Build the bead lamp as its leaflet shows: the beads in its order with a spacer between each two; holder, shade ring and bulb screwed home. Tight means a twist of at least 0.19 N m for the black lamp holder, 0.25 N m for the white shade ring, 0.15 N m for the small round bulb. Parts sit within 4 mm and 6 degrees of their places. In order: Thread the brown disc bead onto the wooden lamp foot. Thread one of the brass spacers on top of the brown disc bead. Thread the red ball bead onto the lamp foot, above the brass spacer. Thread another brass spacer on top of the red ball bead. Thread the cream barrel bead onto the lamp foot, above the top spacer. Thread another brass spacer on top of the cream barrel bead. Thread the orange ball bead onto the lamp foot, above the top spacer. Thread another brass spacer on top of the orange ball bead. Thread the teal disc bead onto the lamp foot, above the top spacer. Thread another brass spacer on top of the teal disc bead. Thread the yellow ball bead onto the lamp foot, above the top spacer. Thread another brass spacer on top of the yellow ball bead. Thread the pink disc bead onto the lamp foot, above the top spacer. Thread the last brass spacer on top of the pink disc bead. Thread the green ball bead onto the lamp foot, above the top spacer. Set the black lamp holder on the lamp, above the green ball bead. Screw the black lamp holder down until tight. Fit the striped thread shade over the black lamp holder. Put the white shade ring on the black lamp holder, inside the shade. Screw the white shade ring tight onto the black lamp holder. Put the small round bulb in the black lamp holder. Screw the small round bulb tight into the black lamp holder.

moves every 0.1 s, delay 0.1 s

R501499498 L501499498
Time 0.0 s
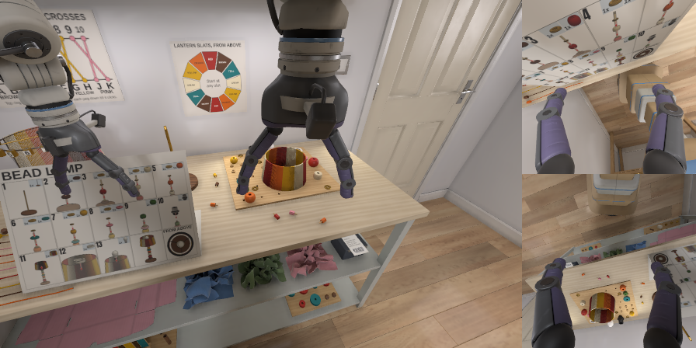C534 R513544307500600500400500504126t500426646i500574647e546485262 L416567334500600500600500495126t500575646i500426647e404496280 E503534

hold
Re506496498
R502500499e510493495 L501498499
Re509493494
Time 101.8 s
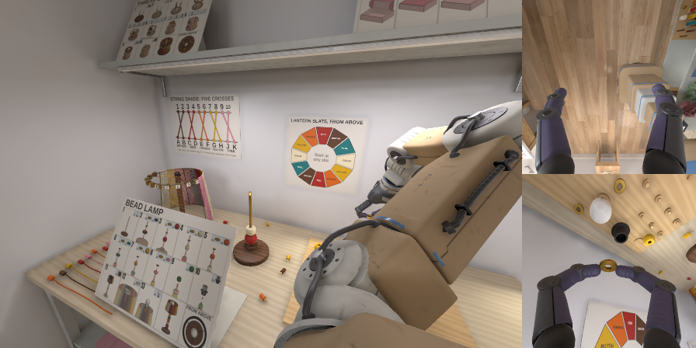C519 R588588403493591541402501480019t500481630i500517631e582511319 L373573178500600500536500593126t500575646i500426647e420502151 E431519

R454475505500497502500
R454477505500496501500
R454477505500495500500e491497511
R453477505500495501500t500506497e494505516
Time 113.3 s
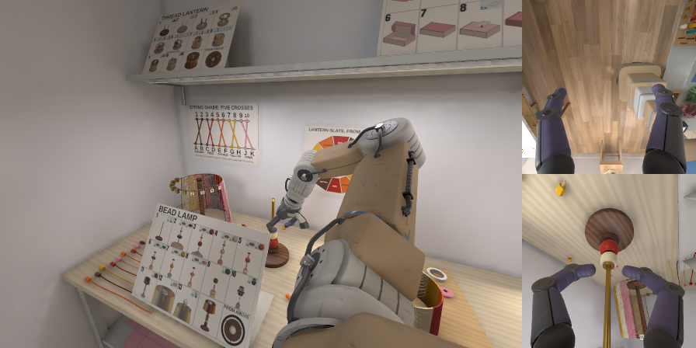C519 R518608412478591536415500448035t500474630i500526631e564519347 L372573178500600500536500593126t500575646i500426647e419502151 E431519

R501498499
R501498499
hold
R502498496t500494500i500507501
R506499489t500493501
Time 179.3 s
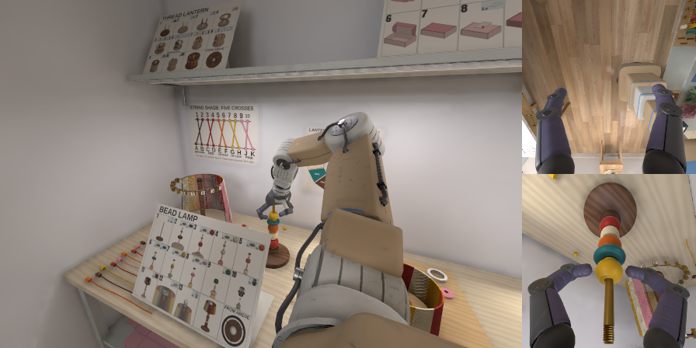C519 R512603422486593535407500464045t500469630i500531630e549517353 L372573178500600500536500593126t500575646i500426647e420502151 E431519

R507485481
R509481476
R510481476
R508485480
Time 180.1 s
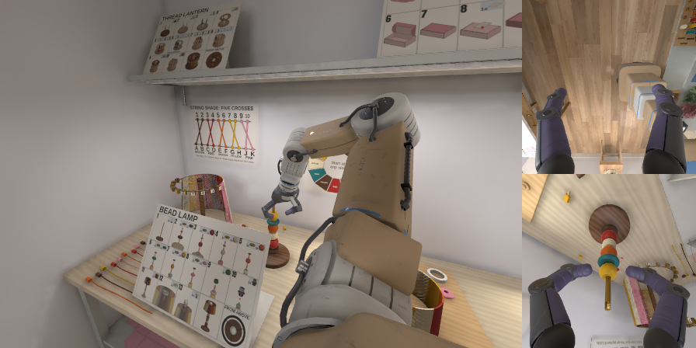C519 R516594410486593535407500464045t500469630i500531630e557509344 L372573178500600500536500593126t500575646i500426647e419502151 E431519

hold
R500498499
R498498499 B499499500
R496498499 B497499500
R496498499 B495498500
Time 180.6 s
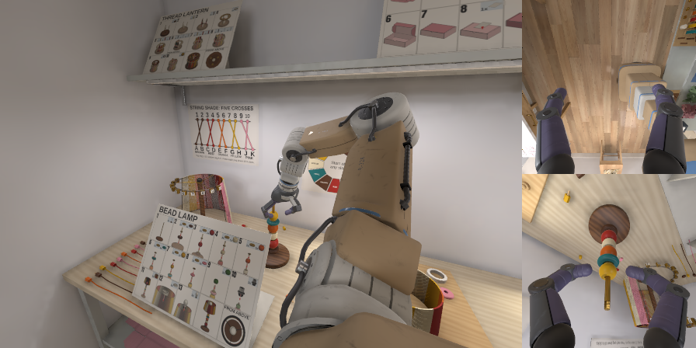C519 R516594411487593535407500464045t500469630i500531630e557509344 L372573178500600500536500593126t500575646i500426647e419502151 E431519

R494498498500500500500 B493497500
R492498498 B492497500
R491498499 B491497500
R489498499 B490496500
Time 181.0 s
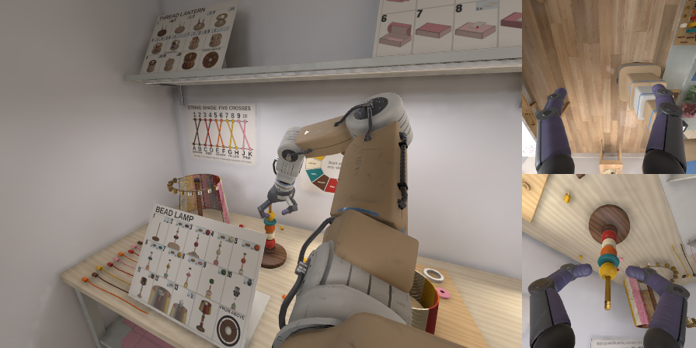C519 R512594410487593534407500464045t500469630i500531630e555509345 L372573178500600500536500593126t500575646i500426647e419502151 E431519

R488499499 B488495500
R487499499 B487495500
R486498498 B486495500
R485498498 B485494500
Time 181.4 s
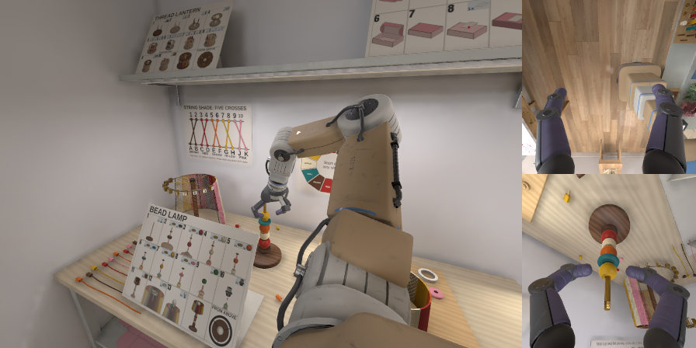C519 R508594411487593534407500464045t500469630i500531630e552509347 L373573178500600500536500593126t500575646i500426647e420502151 E431519

R485498498 B485494500
R485498499 B485494500
R484498499 B485494500
R484498498 B485494500
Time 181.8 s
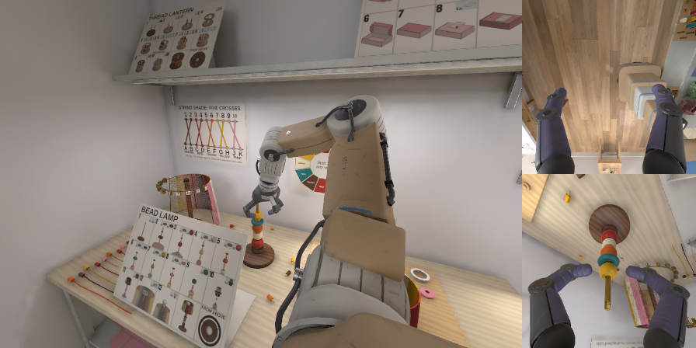C519 R500594411487593534407500464045t500469630i500531630e547509349 L372573178500600500536500593126t500575646i500426647e419502151 E431519

R485498498 B485494500
R485498499 B485494500
R486498499 B486494500
R487498498 B487495500
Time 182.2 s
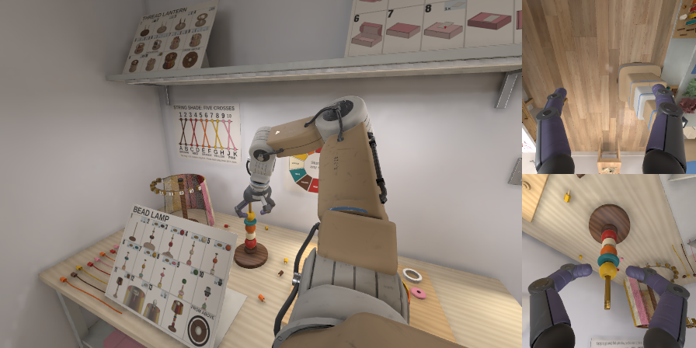C519 R493594411487593534407500464045t500469630i500531630e541510351 L372573178500600500536500593126t500575646i500426647e419502151 E431519

R487498499 B488496501
R489498498 B489496501
R490498498 B490496500
R492498499 B491496500
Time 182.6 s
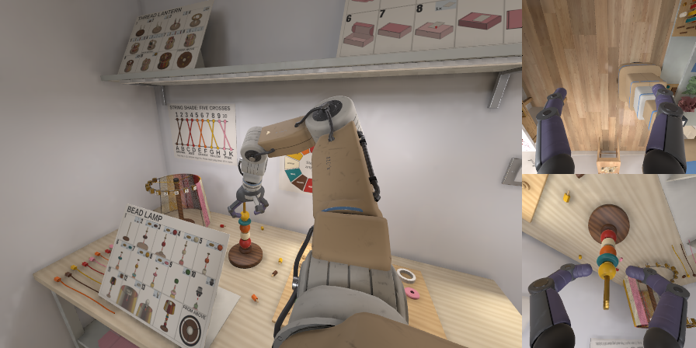C519 R488594410487593534407500464045t500469630i500531630e537510353 L372573178500600500536500593126t500575646i500426647e419502151 E431519

R494498499 B493497500
R495498499 B495498500
R496498498 B496499500
hold
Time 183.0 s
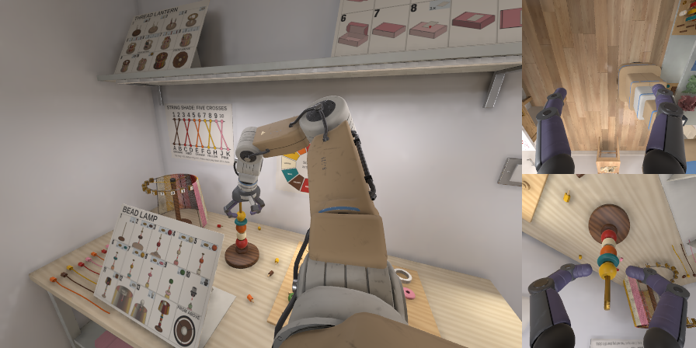C519 R484594410487593534407500464045t500469630i500531630e534510353 L372573178500600500536500593126t500575646i500426647e419502151 E431519

hold
hold
R510500499t500503500i500495500
R522502499500501500500
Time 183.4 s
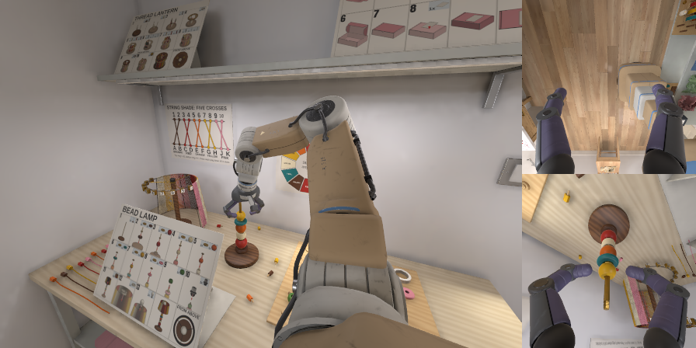C519 R485594410487593534407500464045t500469630i500531630e535510353 L373573178500600500536500593126t500575646i500426647e420502151 E431519

R536505500500505500500t500506500i500495500
R547508500500510500500t500503500i500499500
R552510501499512499500t500505498i500495498
R552510501499512499500t500500499i500497499
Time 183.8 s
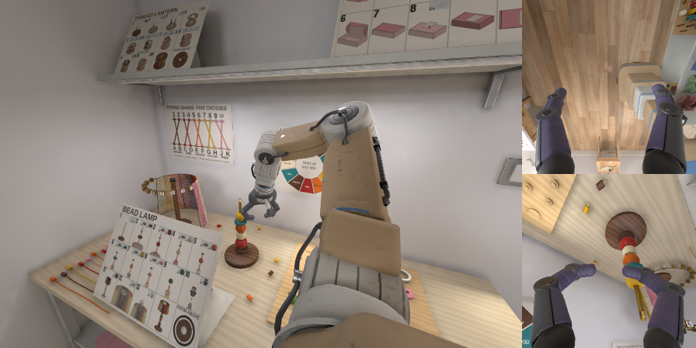C519 R501597411490593535404499474035t500474630i500526630e545512352 L373573178500600500536500593126t500575646i500426647e420502151 E431519

R552510501499512499500t500503499i500492498
R553511501500512499500t500499500i500499500e518500491
R553511502500512499500t500500501i500502501
R553510503499513500500t500499501i500504502
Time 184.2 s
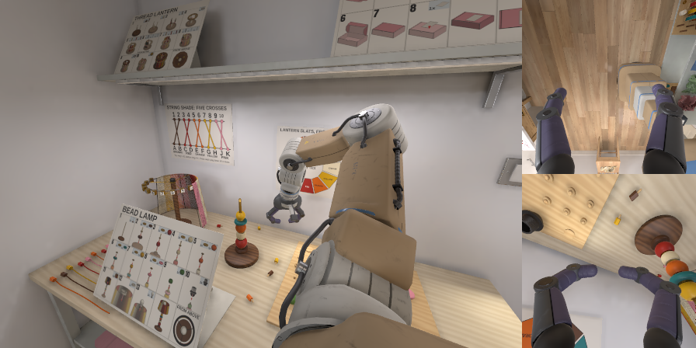C519 R524603413496594535400500491028t500476629i500521629e556513348 L372573178500600500536500593126t500575646i500426647e419502151 E431519

R554511503499513500500
R553511502500513499500
R552510501500513499500
R553510501499513500500
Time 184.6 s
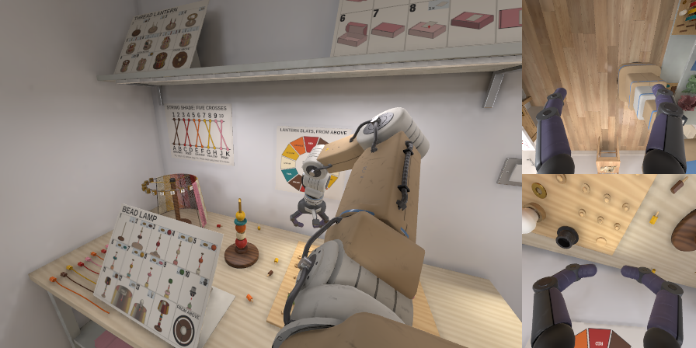C519 R544607414502594534400500508032t500475630i500524631e562515345 L372573178500600500536500593126t500575646i500426647e419502151 E431519

R553511500499513500500
R553513499499514500500
R552514499500514500500
R552516499500514499500
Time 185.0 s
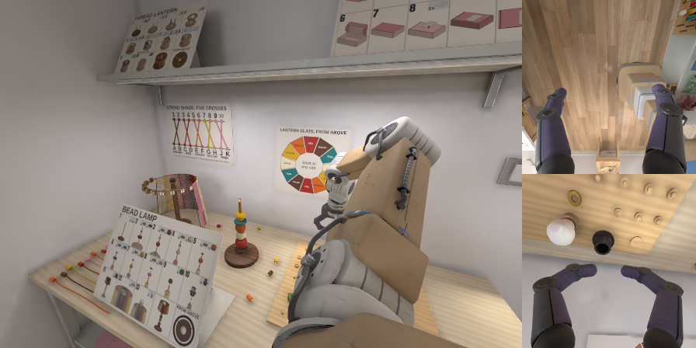C519 R570614415509595531405499530032t500475630i500524631e567519344 L372573178500600500536500593126t500575646i500426647e419502151 E431519

R550518498499514499500
R549520497500514500500
R546525497500514500500
R541529497500513500500
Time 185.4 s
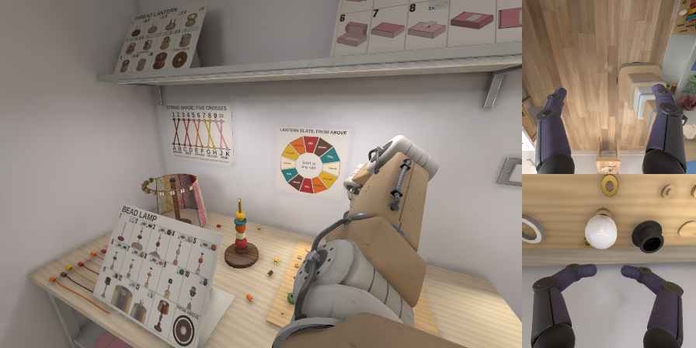C519 R589622415514595528412499547032t500475630i500524631e569527346 L372573178500600500536500593126t500575646i500426647e419502151 E431519

R530530497500510499500
R518527498500506499500
R509520498
R503511499
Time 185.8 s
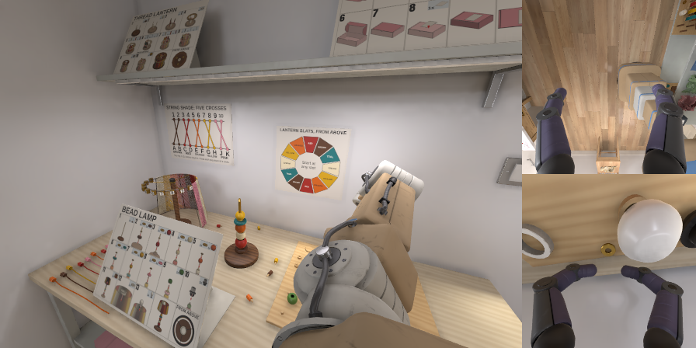C519 R602636414518595524420500559032t500475630i500524631e569541350 L372573178500600500536500593126t500575646i500426647e419502151 E431519

R501505499
hold
hold
hold
R498503498
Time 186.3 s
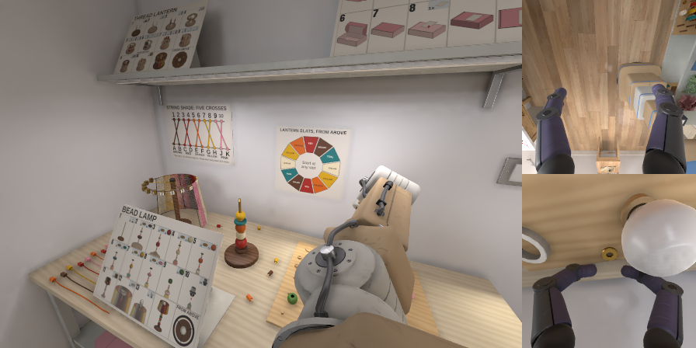C519 R603638414518595525420500560032t500475630i500524631e568544350 L372573178500600500536500593126t500575646i500426647e419502151 E431519

R498508497
R499511498
R500510499
R500508499
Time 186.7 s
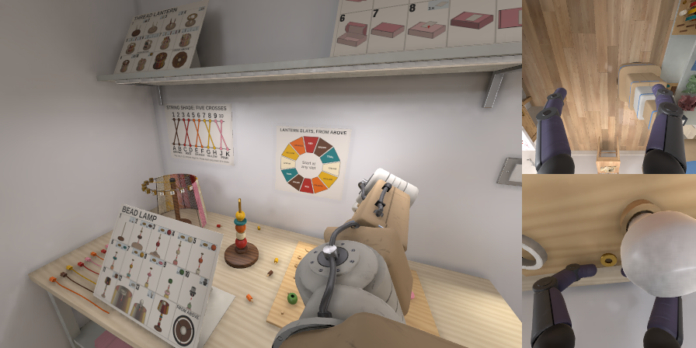C519 R602642414518595525420500559032t500475630i500524631e568546351 L372573178500600500536500593126t500575646i500426647e419502151 E431519

R500505499
hold
hold
hold
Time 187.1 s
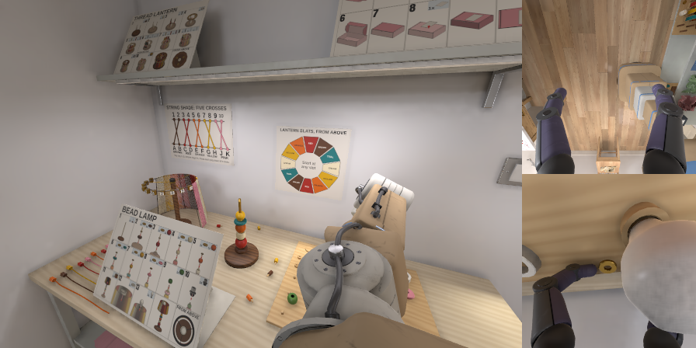C519 R602645414518595525420500559032t500475630i500524630e568548351 L372573178500600500536500593126t500575646i500426647e419502151 E431519

Rt500506500i500495500
R500500498
hold
Rt500502500i500496500
Ri500496501
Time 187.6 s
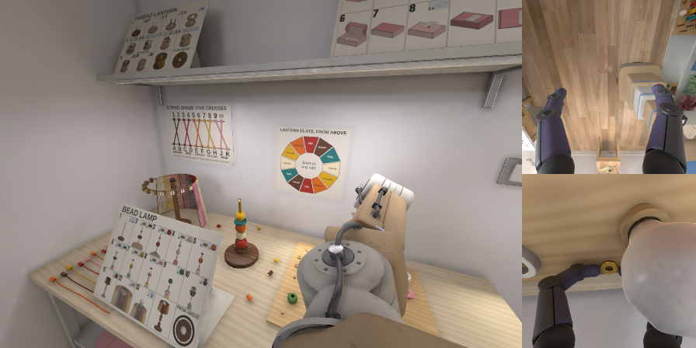C519 R602645414518595525420500559023t500481630i500520630e568549351 L372573178500600500536500593126t500575646i500426647e419502151 E431519

Rt500502501i500496501
Rt500499500i500499500
Rt500501499i500496498
R501500499
Rt500503499i500495498
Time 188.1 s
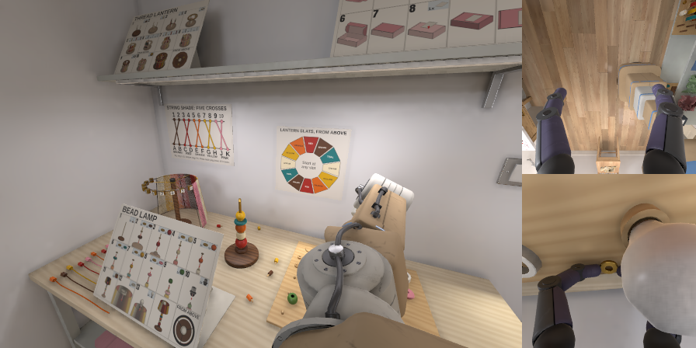C519 R602645414518595525420500559020t500481630i500518630e568549351 L372573178500600500536500593126t500575646i500426647e419502151 E431519

Ri500495499
hold
R501494498
R500487499
R497475500t500504499i500494498
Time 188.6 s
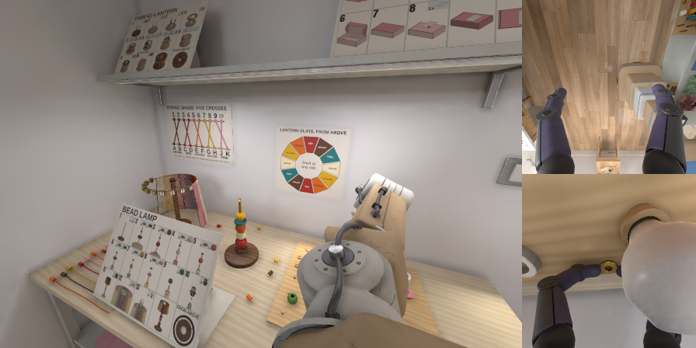C519 R602644414518595525420500559020t500481630i500517630e568548351 L372573178500600500536500593126t500575646i500426647e419502151 E431519

R491464501500499500500
R483457504500497500500i500495498
R475456508500496501500t500504498i500494497
R469458510500496501500t500505497i500493496
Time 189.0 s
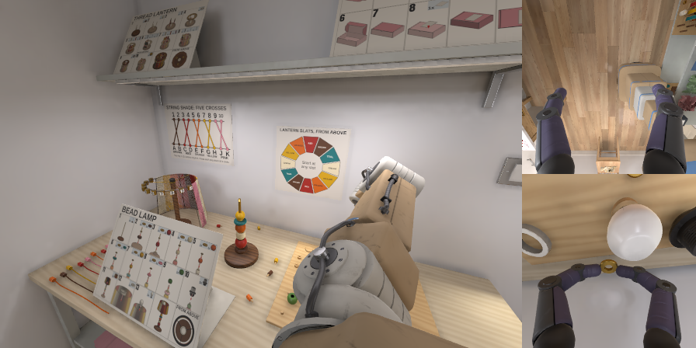C519 R598631415519595525419500558019t500481630i500517631e568537349 L372573178500600500536500593126t500575646i500426647e419502151 E431519

R466460511500496501500i500491496
R465461510500495500500t500506496i500490495
R464462508500494500500
R463462505500493501500
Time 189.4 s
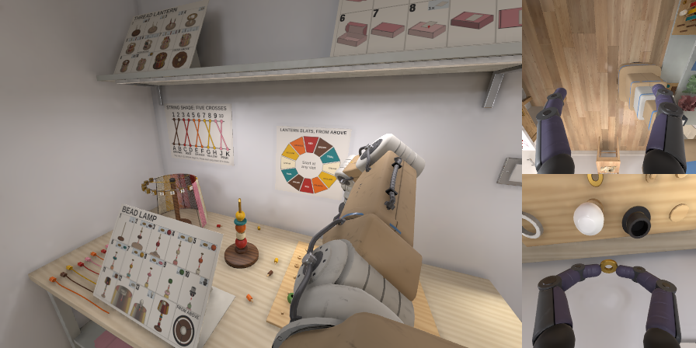C519 R586616419517595526416500554019t500481630i500517631e564526349 L372573178500600500536500593126t500575646i500426647e419502151 E431519

R463464503500492501500t500507497
R462464501500491501500
R460467499499490501500
R457470497499489501500e483478496
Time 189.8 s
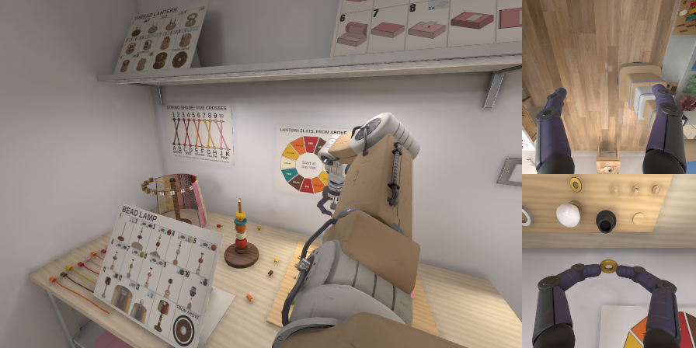C519 R568598422513595529409500542019t500481630i500517631e559516347 L372573178500600500536500593126t500575646i500426647e419502151 E431519

R456473497500488500500
R454475496500486500500
R454479497500485501500
R453481498500484501500
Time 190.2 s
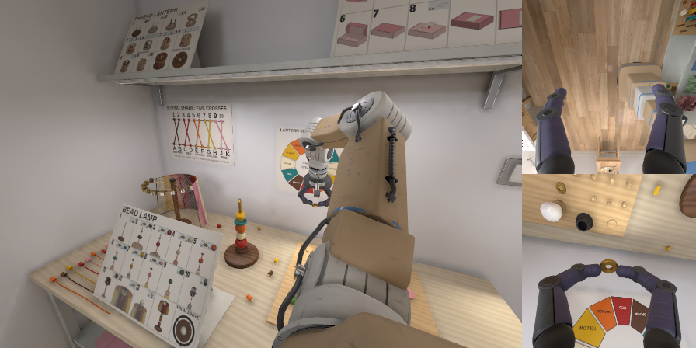C519 R548587421509595530403501525019t500482630i500517631e553507346 L372573178500600500536500593126t500575646i500426647e419502151 E431519

R452483498500483501500
R452485498500482501500t500505497i500493496
R450487498500480501500t500504498i500494497
R450488500500479501500t500503498
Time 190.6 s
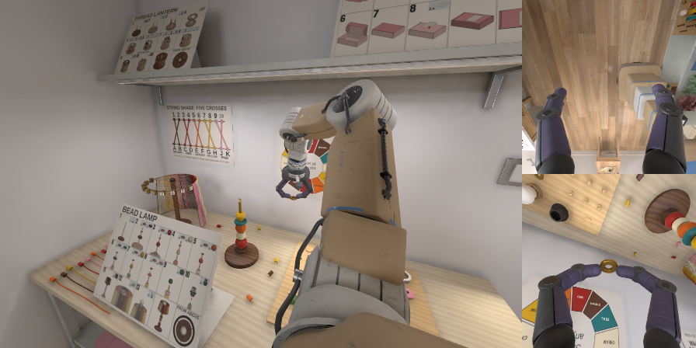C519 R530581420502595531400501503019t500482630i500517631e545503345 L372573178500600500536500593126t500575646i500426647e419502151 E431519

R450489500500478501500t500504498
R449491501500478501500t500503498
R449493501500478501500i500495498
R453495501500479501500t500504497i500494497
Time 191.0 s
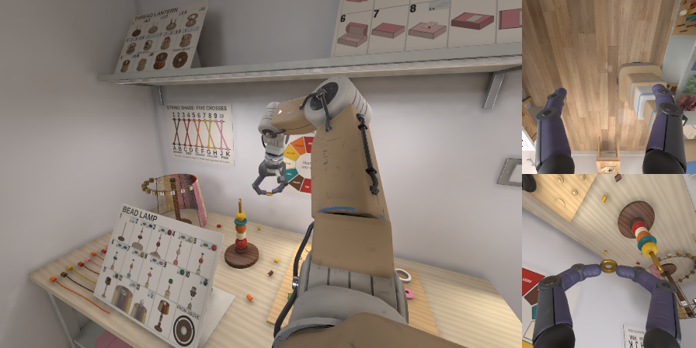C519 R504577421491595529405500468019t500481630i500517631e534502347 L372573178500600500536500593126t500575646i500426647e420502151 E431519

R456497501500480501500t500505497i500493496
R464501501501487501500i500492496
R473503501t500506497i500490495
R484504500t500507497
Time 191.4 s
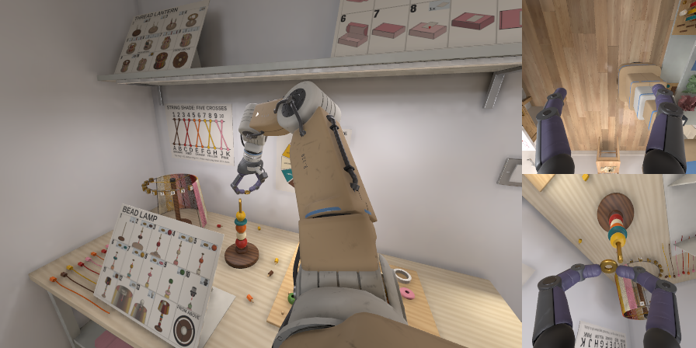C519 R485577421483595525417500444019t500481630i500517631e523504349 L373573178500600500536500593126t500575646i500426647e420502151 E431519

R491504499t500505498i500493497
R498502499500500500500t500503499i500495498
Rt500503498
R501498498
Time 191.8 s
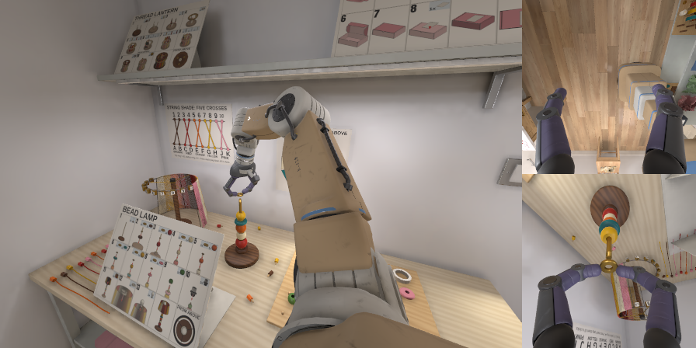C519 R480579422483595526417500444019t500481630i500517631e520506351 L373573178500600500536500593126t500575646i500426647e420502151 E431519

hold
hold
R501500498
R501502498
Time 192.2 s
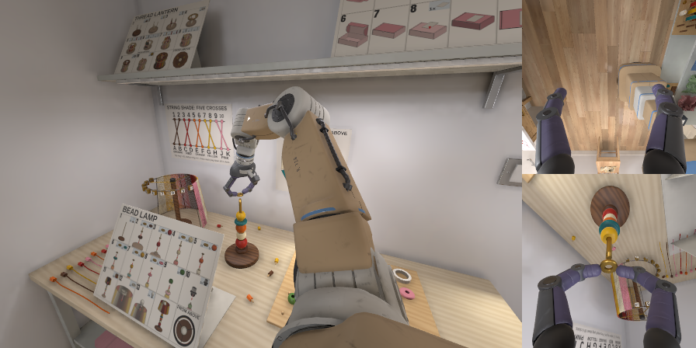C519 R480579422483595526417500444019t500481630i500517631e519506351 L373573178500600500536500593126t500575646i500426647e420502151 E431519

R501503498
R501503498
R501503498
R501503498
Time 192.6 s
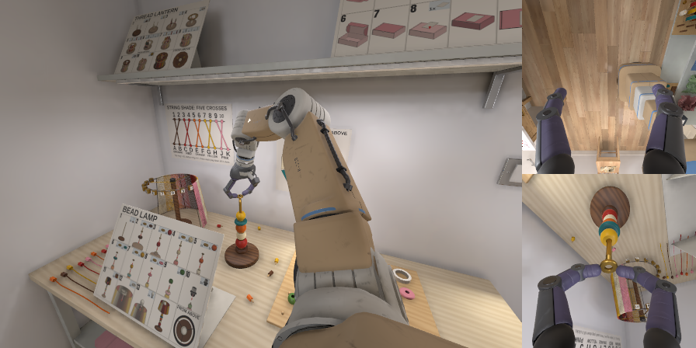C519 R480581422483595526417500444019t500481630i500517631e520506351 L373573178500600500536500593126t500575646i500426647e420502151 E431519

R501504498
R501504498
R501503499
R501502499
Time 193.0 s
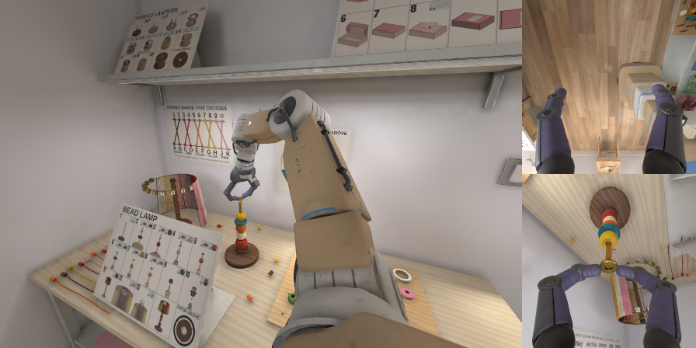C519 R480583422483595526417500444019t500481630i500517631e520507352 L373573178500600500536500593126t500575646i500426647e420502151 E431519

hold
R501499498
hold
hold
R501506498
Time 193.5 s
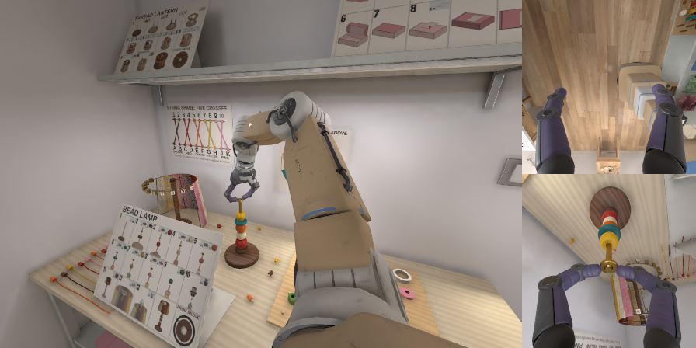C519 R480584422483595526417500444019t500481630i500517631e520508352 L373573178500600500536500593126t500575646i500426647e420502151 E431519

R501514498
R501522499
R500525499
R501519498
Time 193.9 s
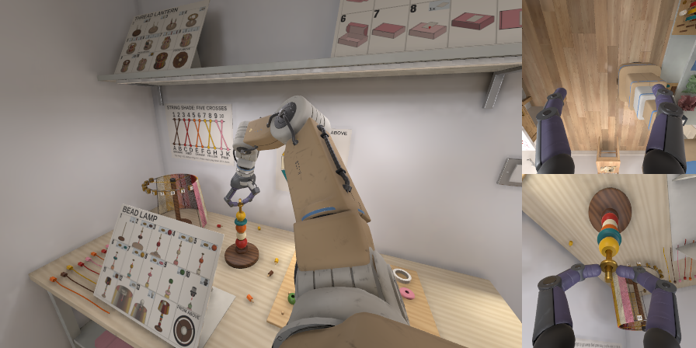C519 R480589422483595525417500444019t500481630i500517631e521510354 L373573178500600500536500593126t500575646i500426647e420502151 E431519

R501508498
R501502498
hold
hold
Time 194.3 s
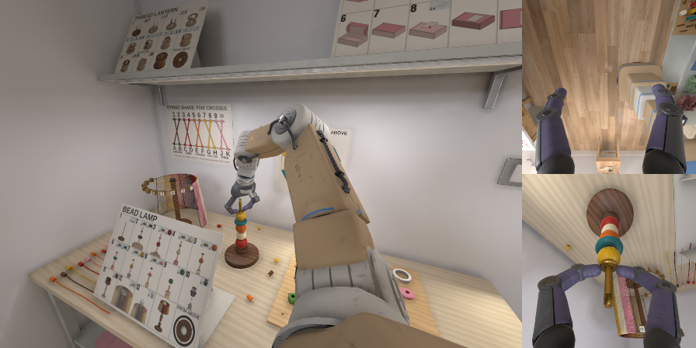C519 R480596422483595525417500444019t500481630i500517631e522513355 L373573178500600500536500593126t500575646i500426647e420502150 E431519

Rt500502499i500496498
Rt500501500i500499500
Rt500499500i500501500
Rt500497500i500504500
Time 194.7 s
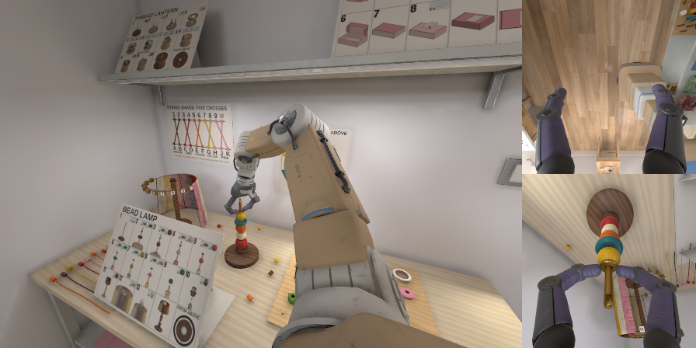C519 R480596422483595526417500444019t500481630i500517631e522513355 L373573178500600500536500593126t500575646i500426647e420502151 E431519

Rt500494501i500506500
Rt500485502i500515502
hold
Rt500492501
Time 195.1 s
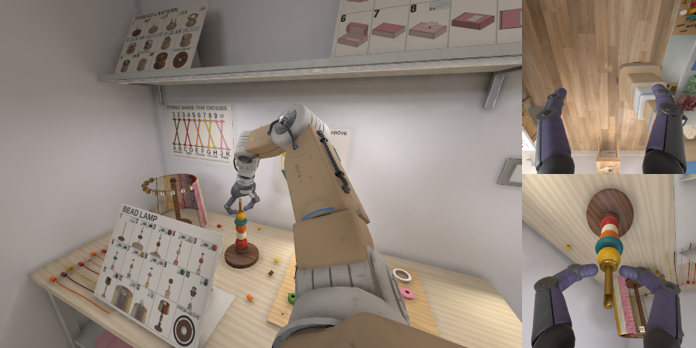C519 R480596422483595526417500444033t500474631i500524631e522513355 L373573178500600500536500593126t500575646i500426647e420502151 E431519

hold
hold
R501497497
R505493492
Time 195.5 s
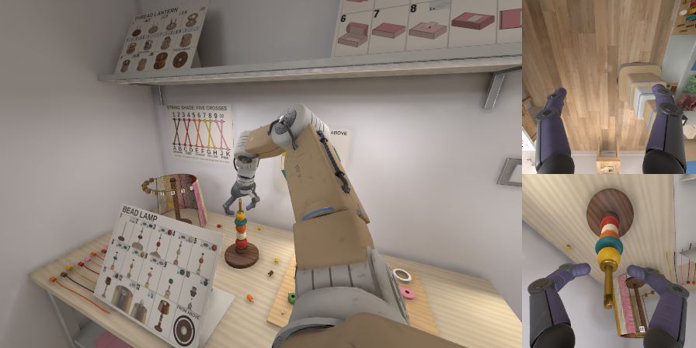C519 R480596422483595526417500444050t500466632i500533633e522513355 L373573178500600500536500593126t500575646i500426647e420502151 E431519

R511487485e511486492
R521483476
R532484469499500500500
R542491470498501499500
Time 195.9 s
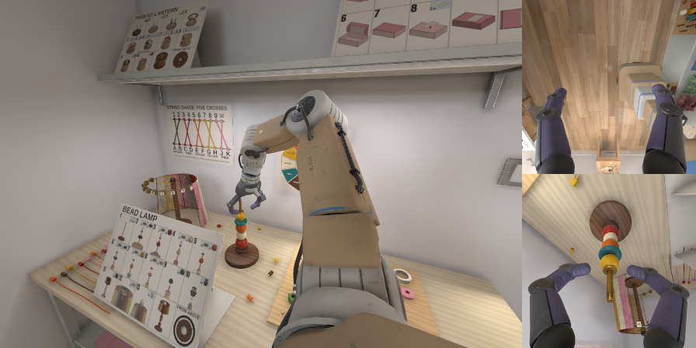C519 R487591414483595526417500444050t500466632i500533633e529507352 L373573178500600500536500593126t500575646i500426647e420502151 E431519

R547499475497501498500
R551505479496501497500
R551507482496501497500e527496486
R552508483497501498500e525497485
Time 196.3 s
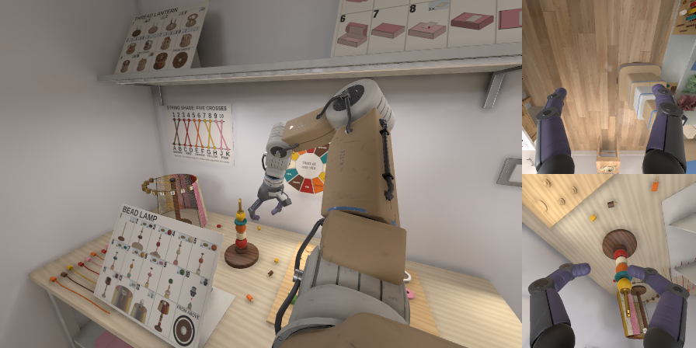C519 R507592405485596523416500445050t500466632i500533633e546503345 L372573178500600500536500593126t500575646i500426647e420502151 E431519

R552508485497501498500
R554509486497501498500
R554509487497501497500
R552509488497501497500
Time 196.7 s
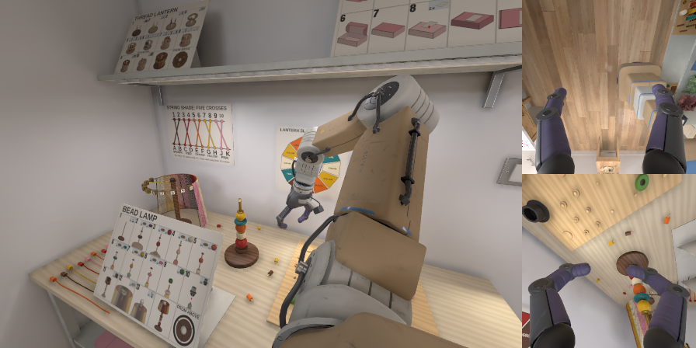C519 R529596399487597519416500446050t500466632i500533633e558503339 L372573178500600500536500593126t500575646i500426647e419502151 E431519

R552508490497501497500
R552508490497501498500
R553508490497501498500
R554509489497502498500
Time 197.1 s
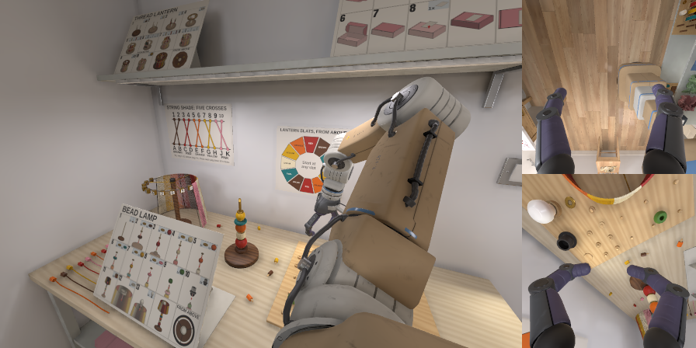C519 R552601395490598515415500447050t500466632i500533633e565504334 L372573178500600500536500593126t500575646i500426647e419502151 E431519

R553510490497501498500
R552510490497501497500
R553511489497501497500
R551511488497501498500
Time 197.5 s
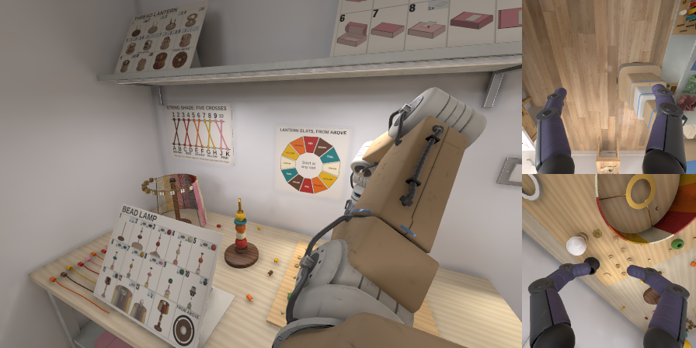C519 R575606391493599510414499449050t500466632i500533633e569507333 L372573178500600500536500593126t500575646i500426647e419502151 E431519

R550512487497501498500
R550515486497502497500
R549518484497502497500
R546522483497501497500
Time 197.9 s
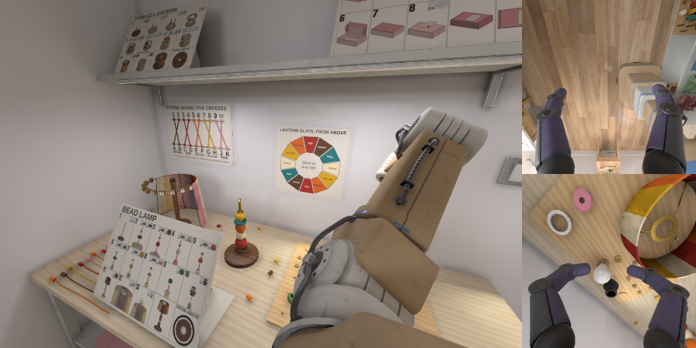C519 R597613386496600506413499450050t500466632i500533633e574514334 L372573178500600500536500593126t500575646i500426647e419502151 E431519

R542526482498501497500
R537532481498501497500
R530536482497501498500
R519535487498501498500
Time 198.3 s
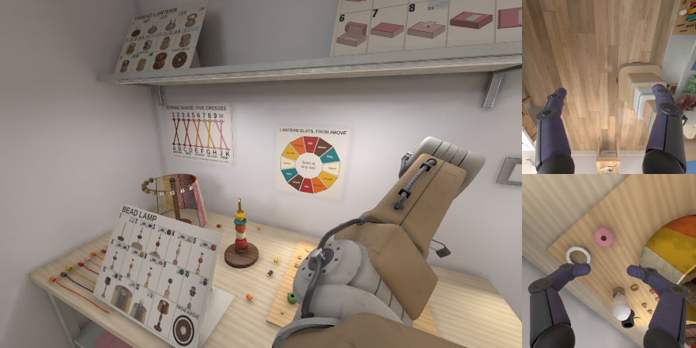C519 R614625378498600501413499451050t500466632i500533633e579526336 L372573178500600500536500593126t500575646i500426647e419502152 E431519

R509530493
R504522496
R502513498
R501505498
